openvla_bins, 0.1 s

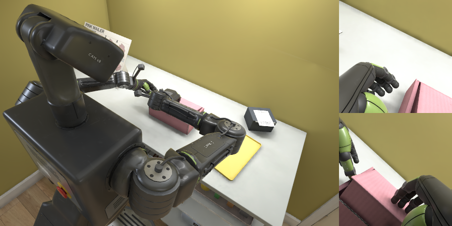R -7 -39 990, 6 50 86, 39 -81 44, 40, tips 15 23 124, 21 77 126, 4 78 125, -13 74 122, -28 75 110. L -77 -106 1099, 71 57 42, 8 52 -85, 58, tips 9 -10 124, 21 -83 125, 4 -83 125, -13 -83 122, -28 -86 109. Base. Camera 1565, 7 -74 -67

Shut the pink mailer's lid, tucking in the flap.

128 128 127 116 124 131 92 127 126 128 128 129 128 128 128 128 128 128 128 128 129 128 127 127 126 128 128 128 147 129 127 128 128 128 128 128 128 128 128 128 128 128 128 128 128 128 128
